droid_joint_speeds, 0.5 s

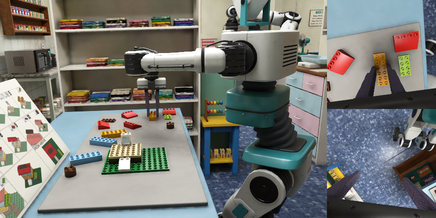R joints -7 114 30 112 -59 100 -147, 341 -377 1080, 0 0 -100, 0 100 0, 128. L joints 88 29 -90 91 -91 89 10, 490 121 874, 0 0 -100, -78 -63 0, 31. Torso joints 321. Base. Camera -353 1082 1222, 61 -75 -25, -78 -62 -3

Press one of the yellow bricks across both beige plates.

[0.00, 0.00, 0.00, 0.00, 0.00, 0.00, 0.00, 0.00, 0.16, 0.40, 0.12, 0.36, 0.16, 0.19, -0.02, 1.00, 0.000, 0.000, 0.000, 0.000]
